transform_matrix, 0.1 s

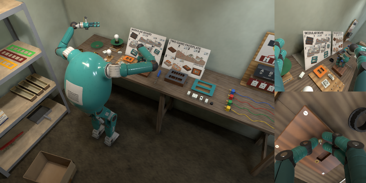R 503 -233 871, 5 -7 -100, 77 -63 8, 7, tips 0 -12 145, 12 11 147, -12 11 147. L 501 281 1193, 64 -76 -7, -70 -62 35, 126, tips 0 75 145, 12 -74 147, -12 -74 147. Base. Camera -862 -991 2171, 58 35 -73, 51 -86 0
right matrix: 0.637 0.769 0.051 0.503 0.771 -0.633 -0.071 -0.233 -0.022 0.084 -0.996 0.871; gripper: 0.007; thumb: 0.000 -0.012 0.145; index: 0.012 0.011 0.147; middle: -0.012 0.011 0.147
left matrix: 0.310 -0.699 0.644 0.501 0.178 -0.623 -0.762 0.281 0.934 0.351 -0.069 1.193; gripper: 0.126; thumb: 0.000 0.075 0.145; index: 0.012 -0.074 0.147; middle: -0.012 -0.074 0.147
base: 0.000 0.000 0.000

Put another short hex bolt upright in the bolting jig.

right matrix: 0.637 0.769 0.051 0.503 0.771 -0.633 -0.071 -0.233 -0.022 0.084 -0.996 0.882; gripper: 0.012; thumb: 0.000 -0.015 0.145; index: 0.012 0.014 0.147; middle: -0.012 0.014 0.147
